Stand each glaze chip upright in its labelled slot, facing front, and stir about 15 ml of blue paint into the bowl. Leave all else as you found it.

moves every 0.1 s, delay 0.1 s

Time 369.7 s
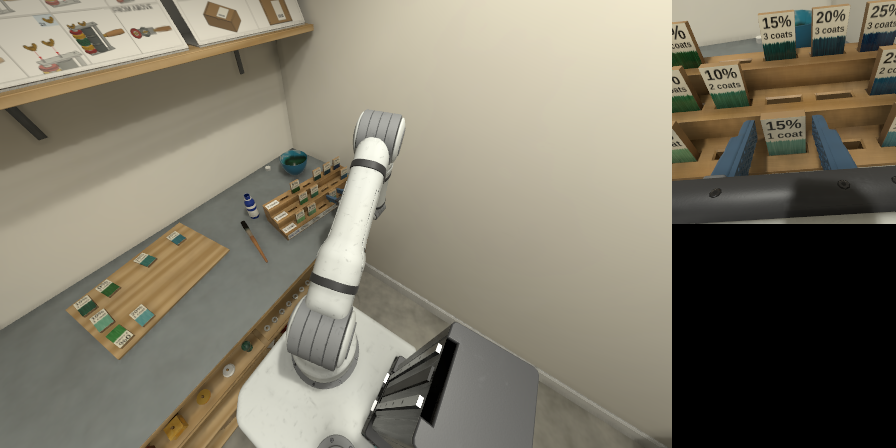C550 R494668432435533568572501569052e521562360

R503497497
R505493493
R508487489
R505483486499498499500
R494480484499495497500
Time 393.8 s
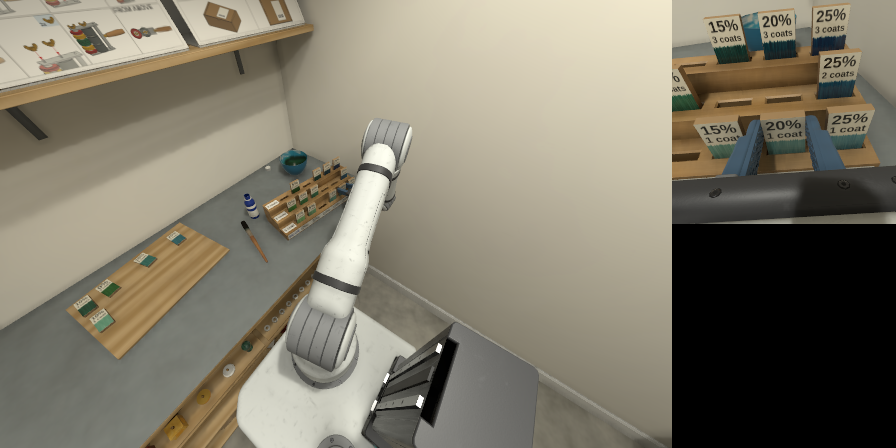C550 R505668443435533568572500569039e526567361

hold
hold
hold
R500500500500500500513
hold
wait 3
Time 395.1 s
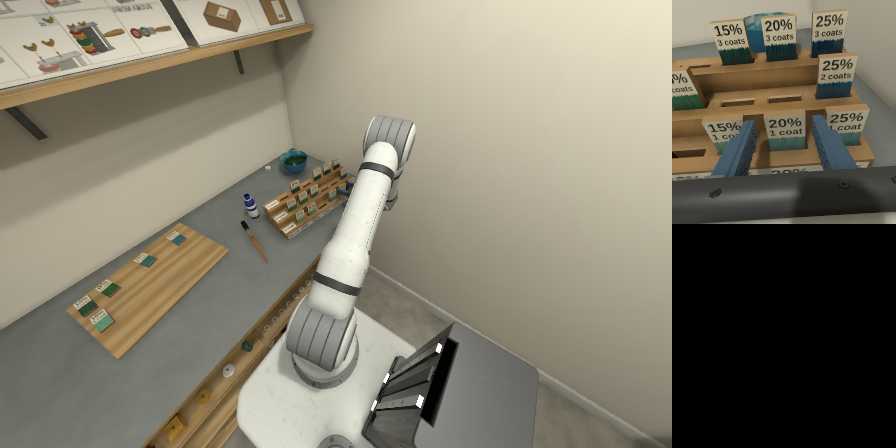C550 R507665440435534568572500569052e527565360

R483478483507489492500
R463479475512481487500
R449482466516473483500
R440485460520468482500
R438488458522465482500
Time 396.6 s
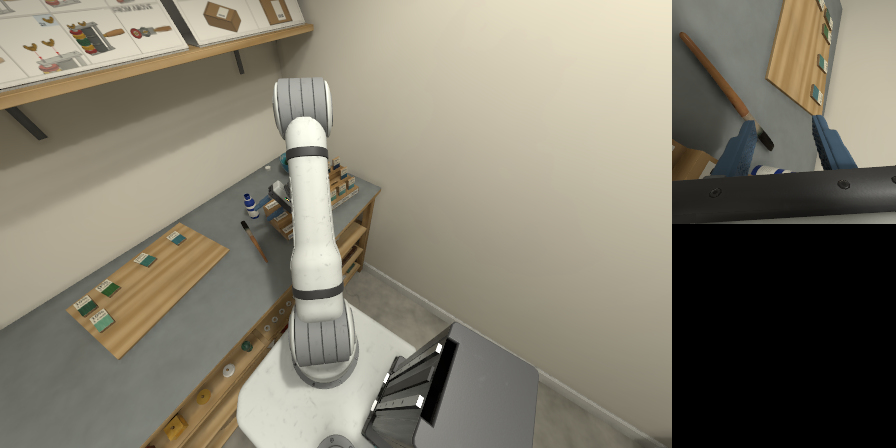C550 R428651384422552466447416494052e484545351

R441502459527450509500
R442503460525450511500
R442503460524450513500
R443503461523450514500
R443504460521450515500
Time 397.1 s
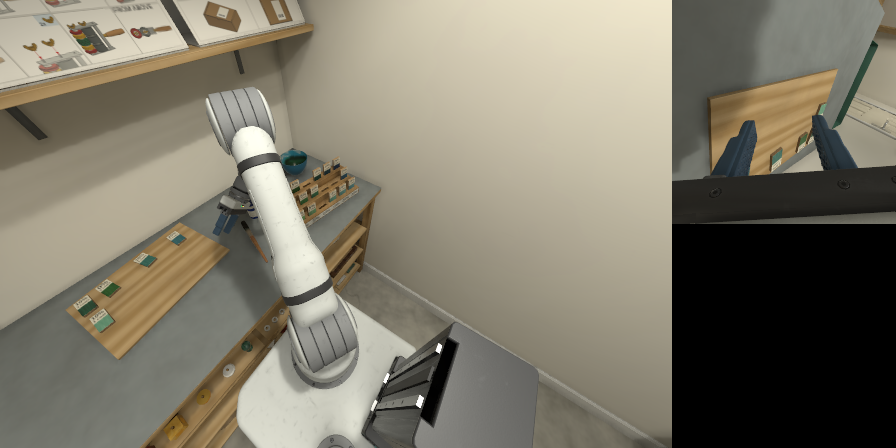C550 R398653363457564437502430428052e458548345

R443505460520449516500
R442506460518449517500
R442506460517449517500
R441507459515449517500
R441507459514448518500
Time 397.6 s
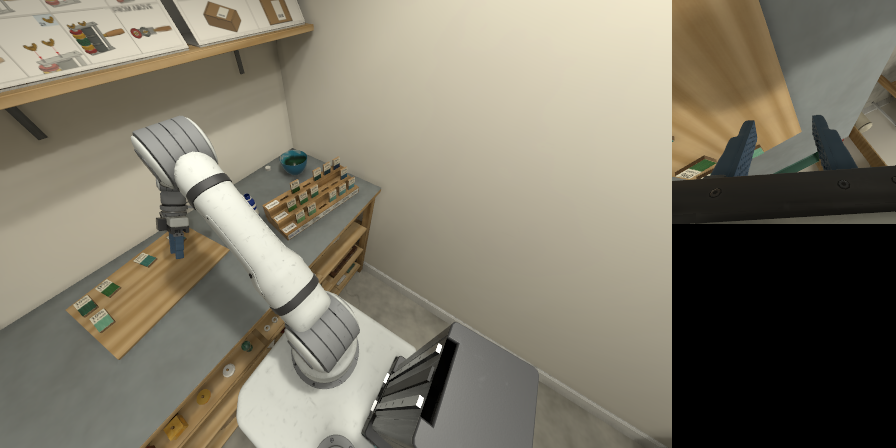C550 R369655343496579439579466450052e432554333

R440509458513448518500
R439511458513448517500
R439513458512448516500
R440515458512449515500
R441518459511452514500
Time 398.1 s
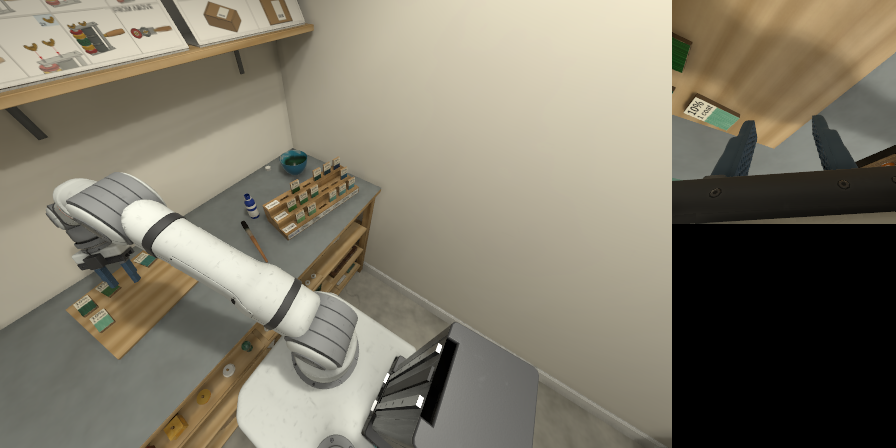C550 R338661322517593466594496534052e410568314

R444522461510456513500
R457524471508466509500
R472523482505478506500
R487518493503490503500
R495512498501497502500
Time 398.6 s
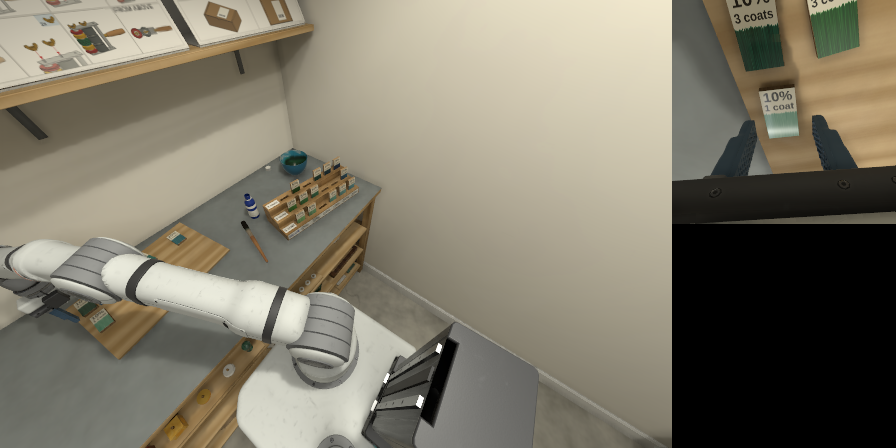C550 R316672307515598490557500582052e396591298

R499506500500499501500
R500502500
hold
hold
R500506500500501500500
R499512501
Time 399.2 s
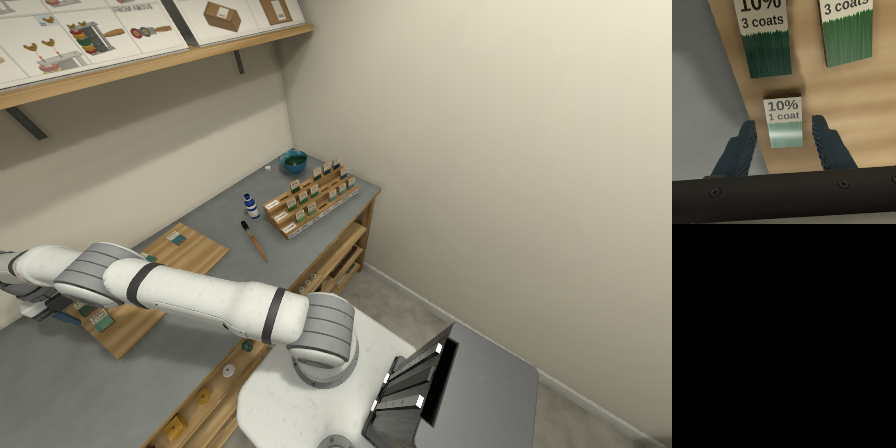C550 R315674307514599490555500583052e395593297

R499517501
R499516500
R500512500
R500508500
hold
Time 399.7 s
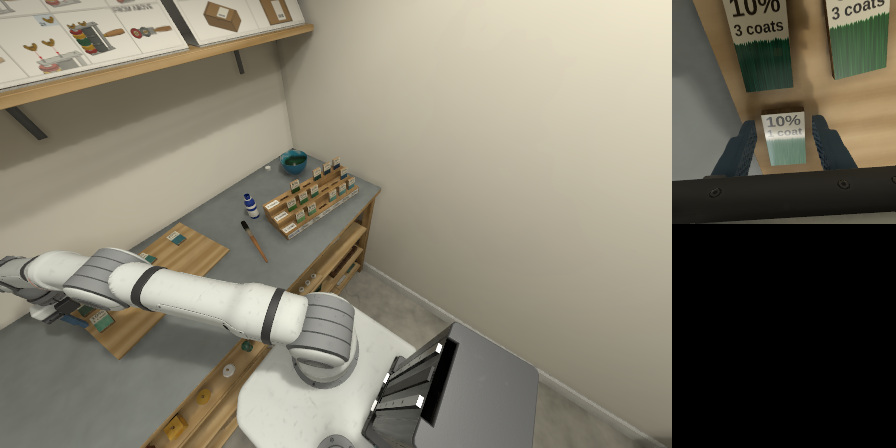C550 R315681307514598490556500583052e394598297

hold
hold
R500500500500500500460
R500500500500500500460
R501500499500500500460
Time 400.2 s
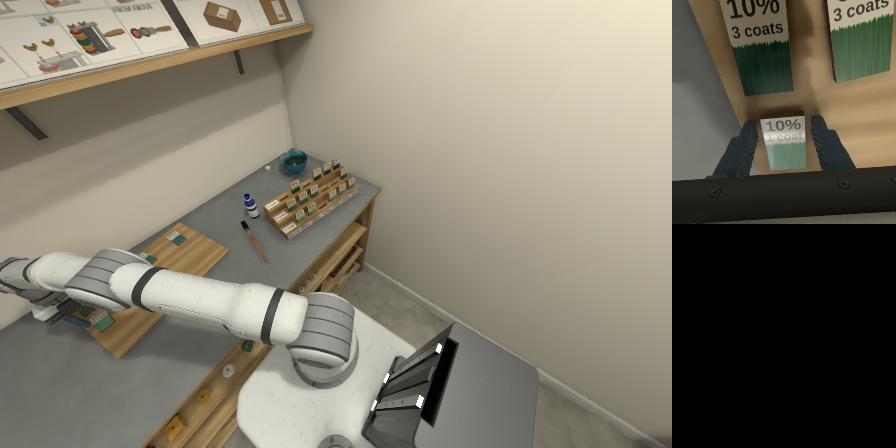C550 R315682307514598490556500583045e394599297

R501499499500500500460
hold
hold
hold
R500496500
R500490501
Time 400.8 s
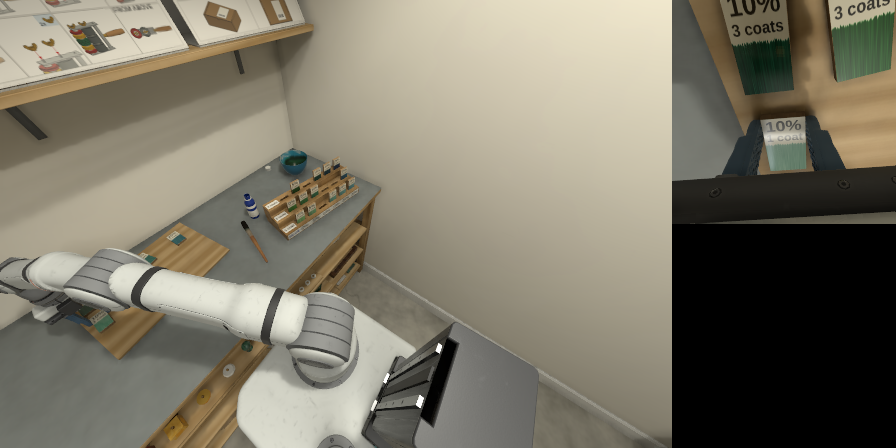C550 R315682307514598490556500583039e394599297

R502476502500502500500
R507462504499506500500
R517449511496514500500
R528444520492524498500
R539446528489533495500
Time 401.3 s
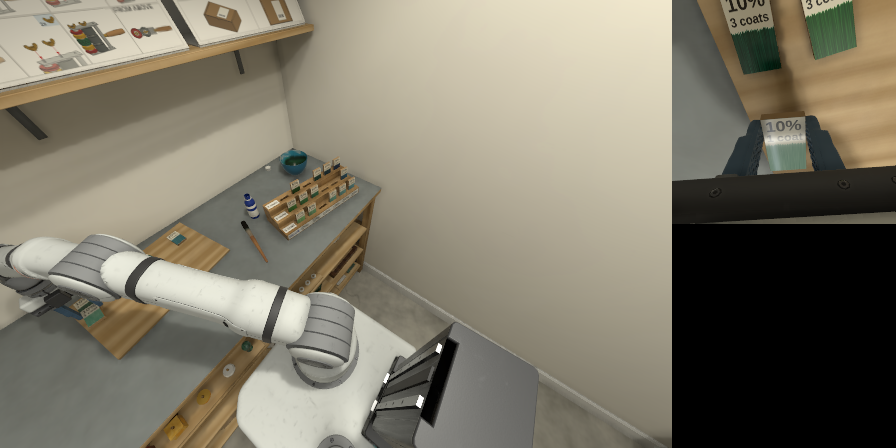C550 R318668309513598487563502577039e398586299

R546452532487540492500
R551460535485545490500
R554465537484548488500
R556470539482550487500
R556473539481550486500
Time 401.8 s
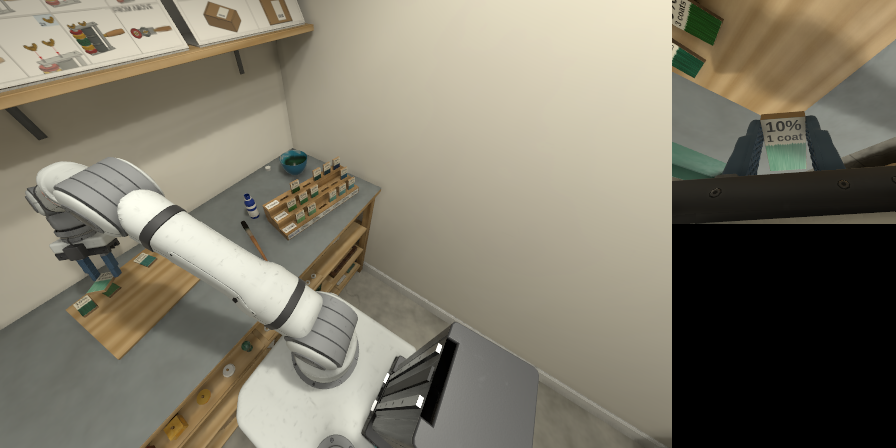C550 R341645325505591458599502516039e417558314

R556477538480550485500
R555480537478550485500
R554483537477549485500
R553484537476548485500
R552486536475547485500
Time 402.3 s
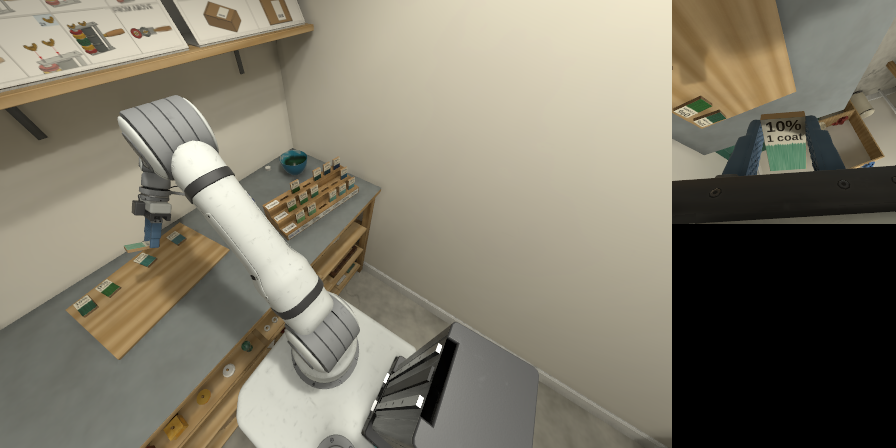C550 R369634344476572435573469439039e441543328

R552488536473547486500
R552490536472546488500
R552492536470545489500
R551493535469544491500
R552494535468544493500
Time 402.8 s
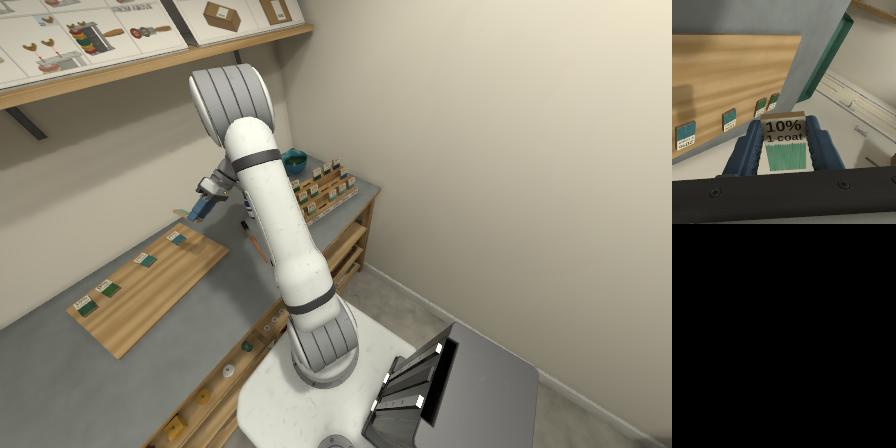C550 R395628362437551442501425434039e464536335

R553496536466544495500
R553497536465543497500
R553499537464542500500
R554500537464541503500
R556502539463541506500
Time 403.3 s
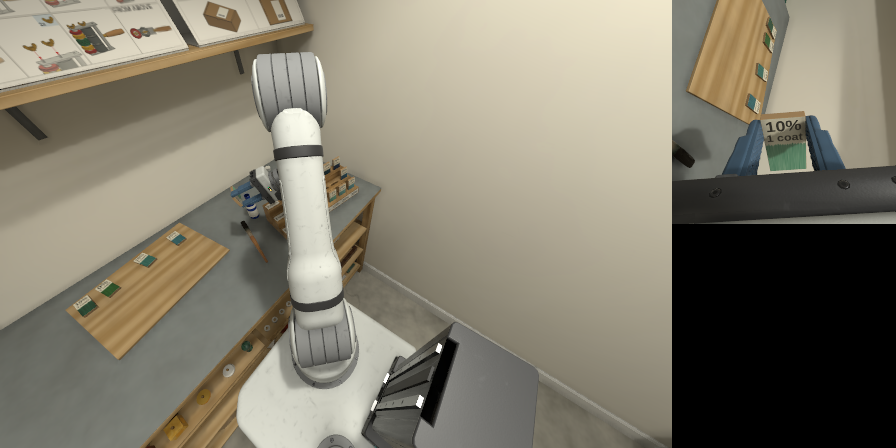C550 R422626381407532480467406504039e484534337

R558504540463540509500
R559508540463539512500
R559511541464537515500
R558515541466535518500
R557520540468534519500
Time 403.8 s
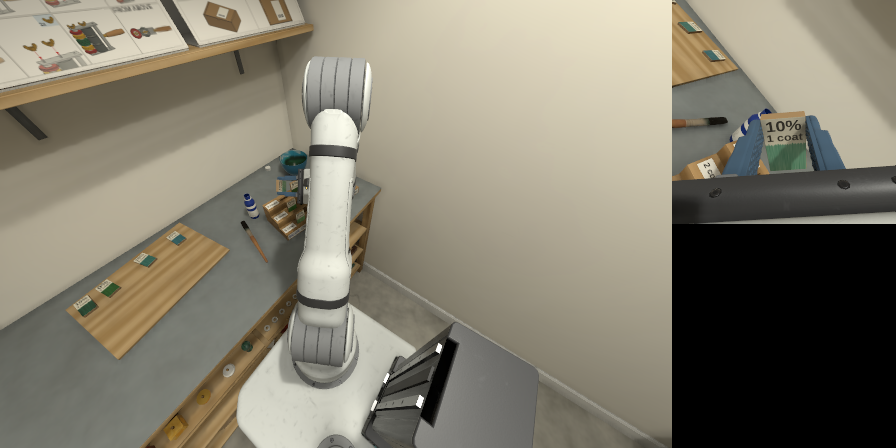C550 R452629401407518531511432572039e500536340

R555527538470531520500
R551534536472528521500
R541543530477522518500
R530548522482516514500
R516545512488509508500
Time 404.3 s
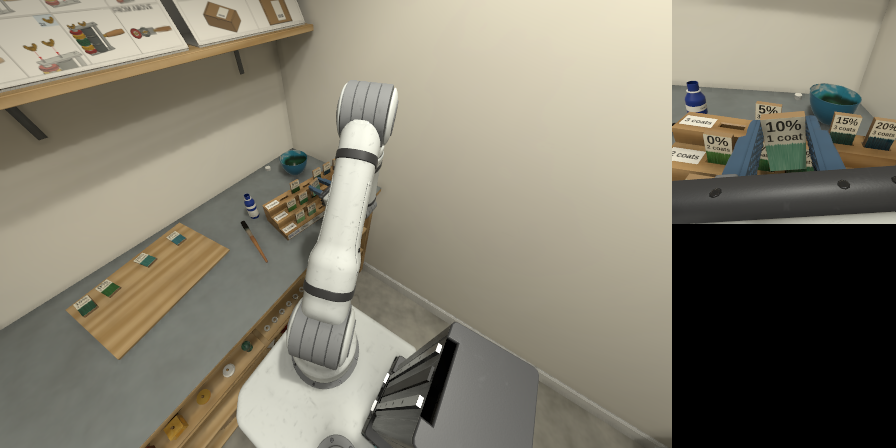C550 R479644419427514567566486574039e513548351

R506537506493504504500
R500525502
R499514500
hold
hold
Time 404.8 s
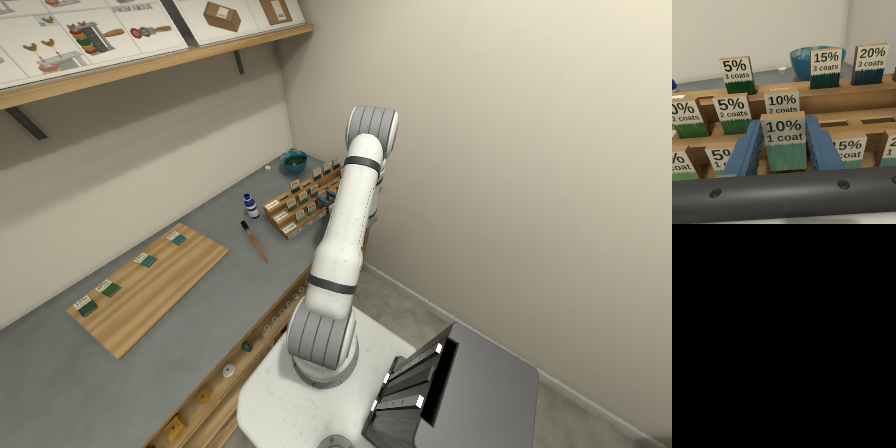C550 R483660422432517571572501569039e517560360

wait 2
R500500500
R500502500
R499505501500501500500
R499506501
R499506500
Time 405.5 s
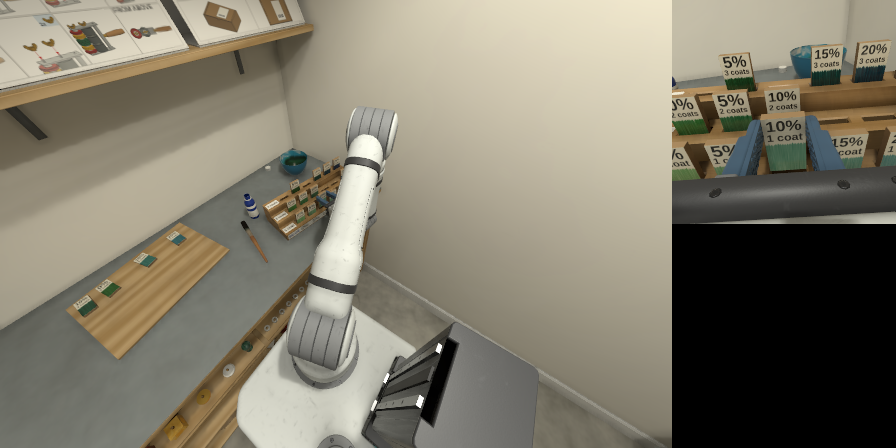C550 R483661422432517571572500569039e517561361

R500506500
R500506500
R500506500
R500508500
R499508501
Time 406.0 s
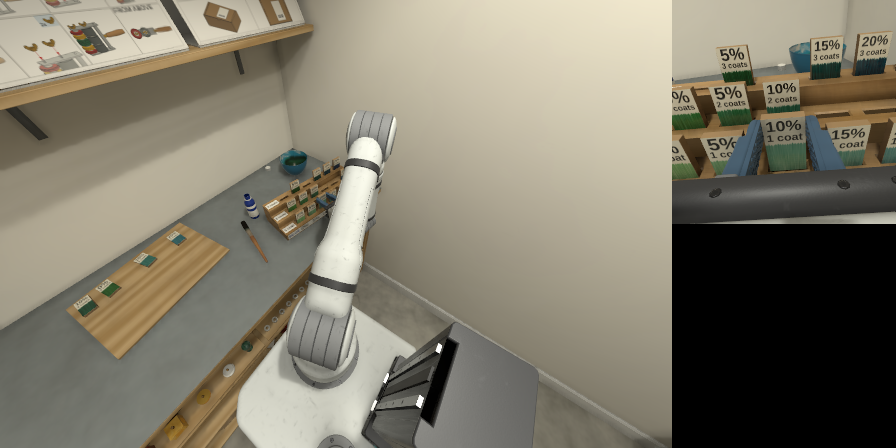C550 R483664422432517572573500569039e517563362

R500506500
R500505500
R500506500
hold
hold
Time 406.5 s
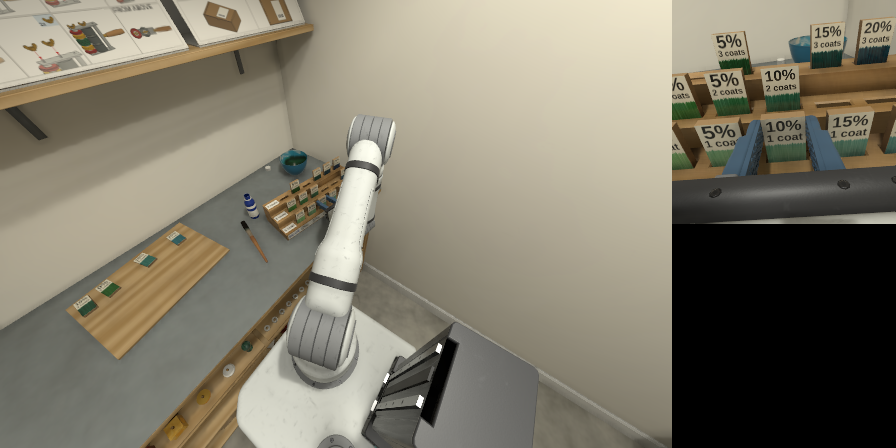C550 R483667422432517572573500569039e518566364

hold
R500500500500500500500
hold
hold
hold
R500500500500500500513
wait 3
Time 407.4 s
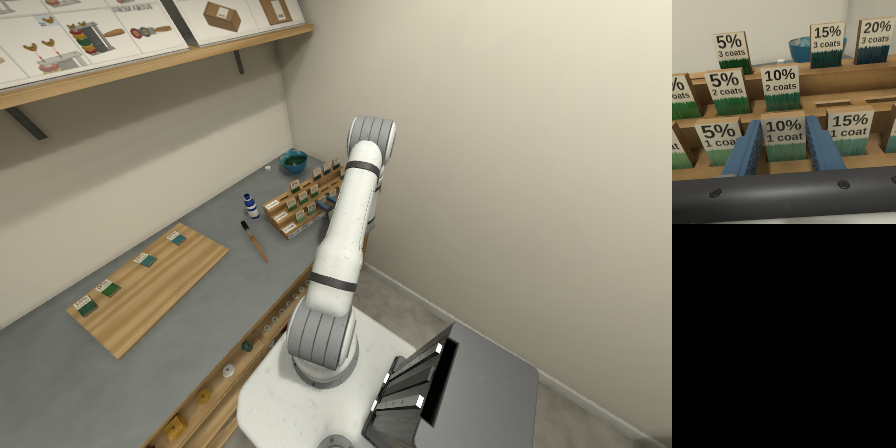C550 R483667422432516572573500569045e518567364

hold
hold
R501499499
R503498497
R506495493500500499500
R510489489
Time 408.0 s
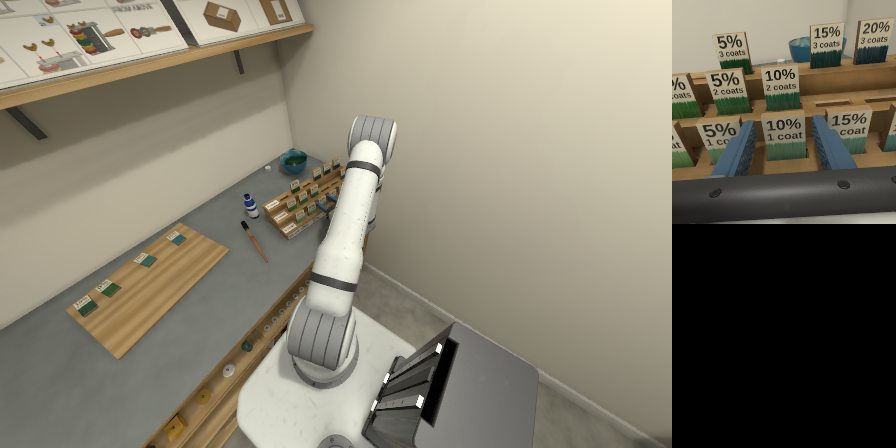C550 R484667422432516572573500569052e518566364

R508481488500499500500
R498471491500496500500
R482465493497492500500
R463462491491486501500
R448463487485481501500
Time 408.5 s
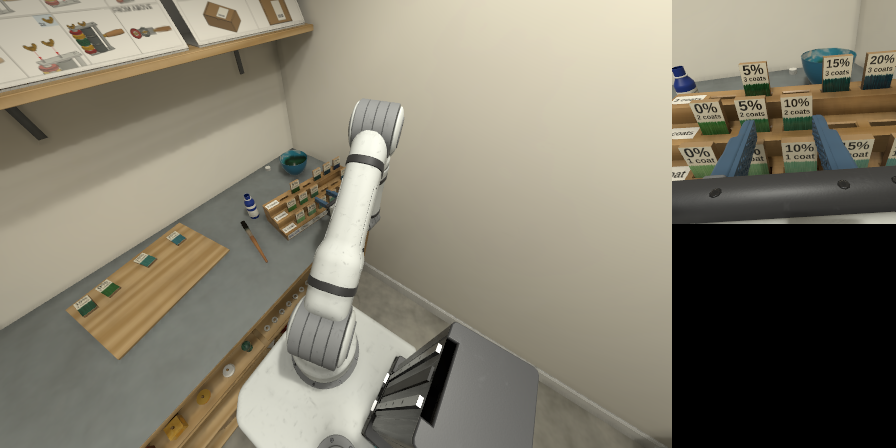C550 R482654417427519566567502574052e518556356

R438469484481477498500
R432477483479476493500
R429484482479477489500
R429489482481480485500
R429493481483483482500
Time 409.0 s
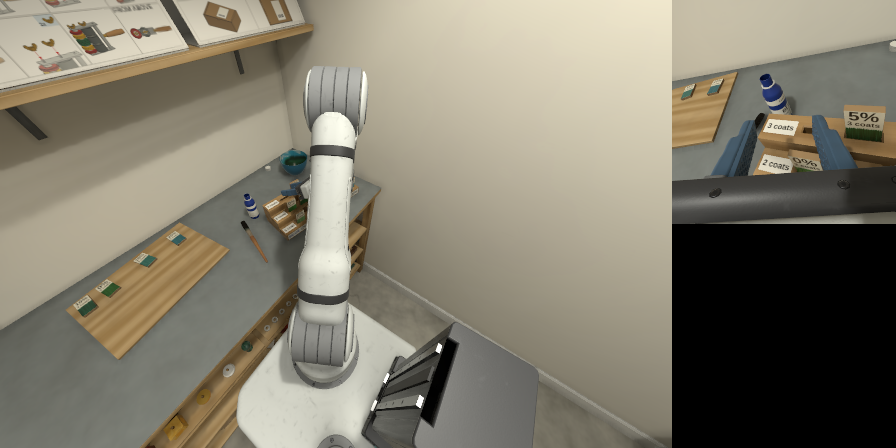C550 R449642408413543524537526589052e499539345

R428495481486485479500
R428498481490488478500
R428501482493492477500
R429504481497495478500
R429506481500497480500
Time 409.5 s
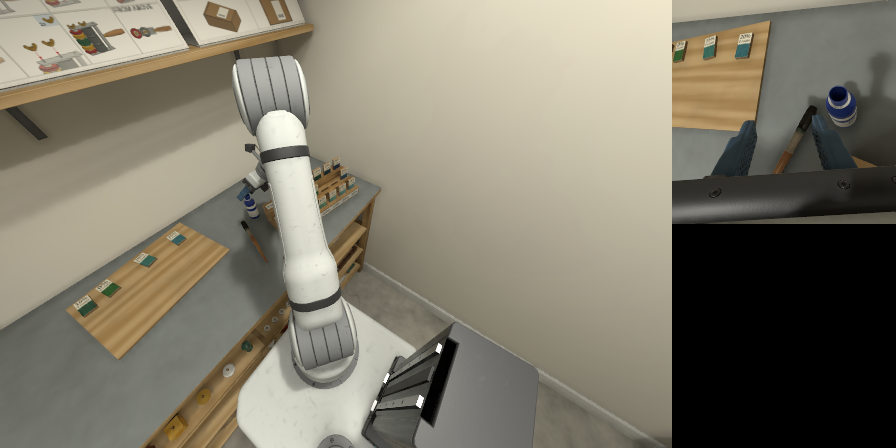C550 R412641399434575496529531590052e475535337

R429510481503500482500
R430513482506502485500
R430516481508504488500
R431518481508505491500
R433523482509506494500
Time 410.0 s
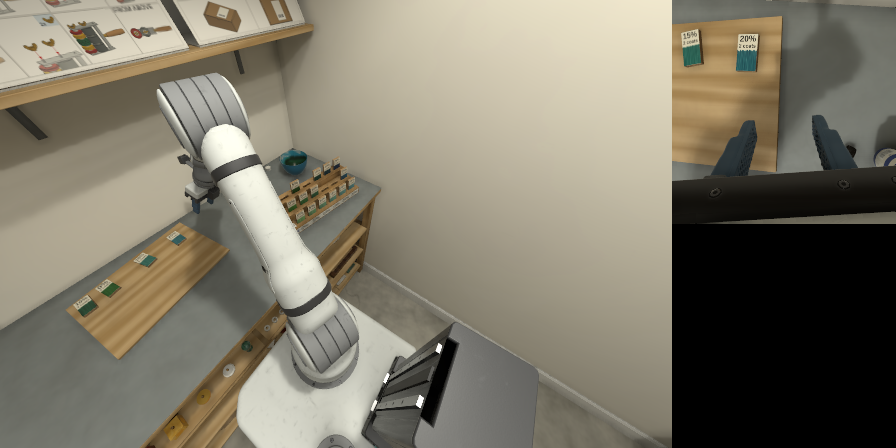C550 R376647390457590503537514592052e452539331

R436530483509507496500
R441537484508506498500
R450542487505505499500
R466543492503504500500
R482538496501503500500
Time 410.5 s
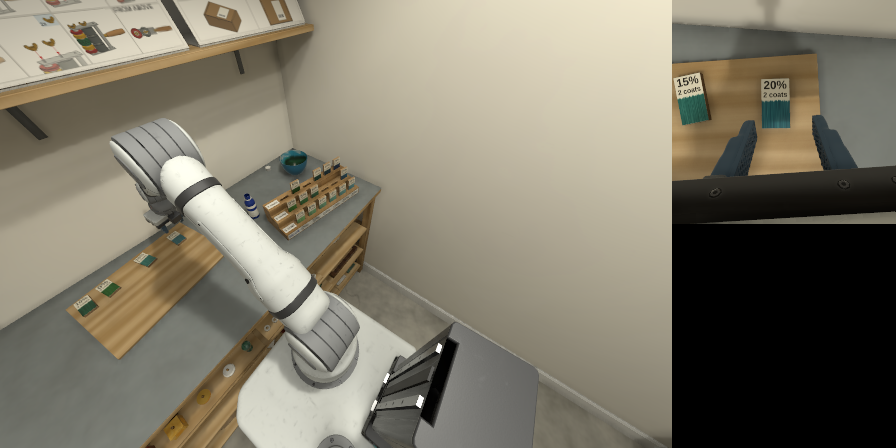C550 R346664382463591519546500589052e429553327

R494526498
R499515500
hold
hold
hold
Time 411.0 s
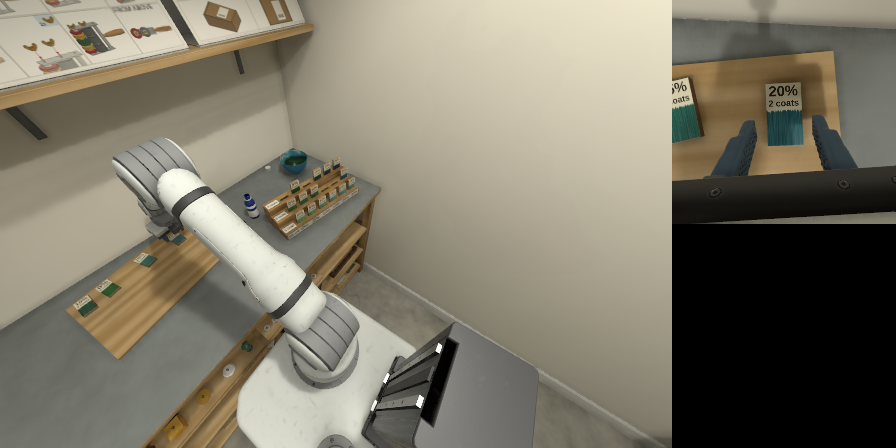C550 R343674381464591520548500588052e423561328

R501500500500500499500
hold
hold
hold
R500506499500501500500
R500512499
